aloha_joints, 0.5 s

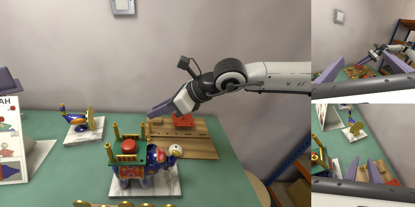R joints 117 58 -112 120 -90 37 18, 515 -108 175, 50 55 -67, 74 -67 0, 29. L joints 36 34 21 139 -84 81 26, 379 143 380, 51 -86 -7, -78 -49 38, 128. Torso joints 216. Base. Camera 156 -22 464, 80 -21 -56, -25 -97 0
[0.620, 0.589, 0.365, 2.421, -1.466, 1.417, 0.447, 1.00, 2.044, 1.012, -1.962, 2.092, -1.577, 0.649, 0.312, 0.23, 0.216, 0.000, 0.000, 0.000]

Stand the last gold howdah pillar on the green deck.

[0.620, 0.589, 0.366, 2.421, -1.465, 1.417, 0.446, 1.00, 1.896, 0.945, -2.008, 2.009, -1.850, 0.552, 0.512, 0.23, 0.216, 0.000, 0.000, 0.000]
